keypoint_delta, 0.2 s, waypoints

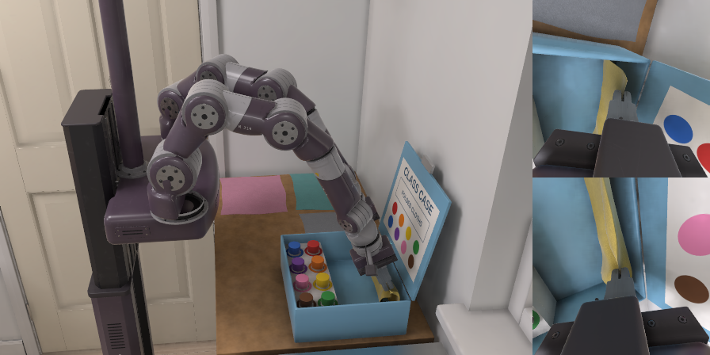R 284 895 1060, 42 91 4, 90 -42 9, 2. L 273 892 1231, 42 91 4, 90 -43 9, 2. Base. Camera 1009, 0 49 87, 100 1 0

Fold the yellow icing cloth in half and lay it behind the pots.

R495510500504498500496502500 L495510500496502500504498500 B501500500
